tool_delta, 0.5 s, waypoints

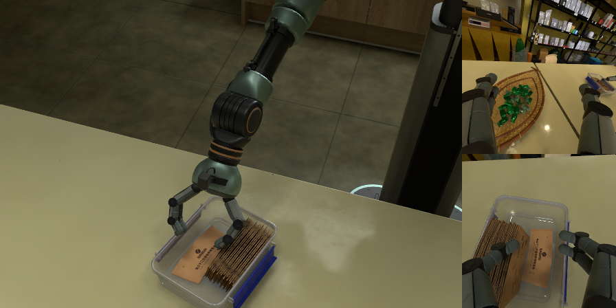R -51 868 639, -29 77 -58, -92 -5 39, 60, tips 0 -39 138, 12 38 139, -12 38 139. L 669 699 525, -70 29 -66, -72 -22 66, 126, tips 0 75 145, 12 -74 147, -12 -74 147. Camera 947, 0 71 70, 100 -1 0

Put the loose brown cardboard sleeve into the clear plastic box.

R521502473500500500501t500500500i500500500m500500500 L500500500
